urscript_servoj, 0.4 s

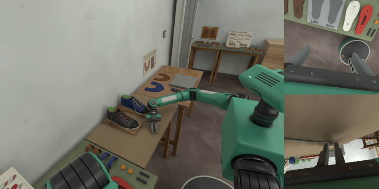R joints 61 42 -70 91 120 -75 101, 547 -109 15, -36 71 -61, -89 -45 1, 15. L joints 165 71 -139 95 112 -112 19, 456 533 367, 0 0 -100, 0 -100 0, 110. Torso joints 535. Base. Camera 314 599 817, 35 -76 -54, -91 -41 -2
servoj([1.0670, 0.7398, -1.2244, 1.5888, 2.0962, -1.3176, 1.7704]) # right
rq_move(219) # right
servoj([2.8717, 1.2309, -2.4180, 1.6498, 1.9612, -1.9545, 0.3241]) # left
rq_move(0) # left
set_torso([0.535])
set_base([0.000, 0.000, 0.0000])

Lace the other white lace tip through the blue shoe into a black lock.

servoj([1.0676, 0.7401, -1.2244, 1.5883, 2.0966, -1.3193, 1.7711]) # right
rq_move(250) # right
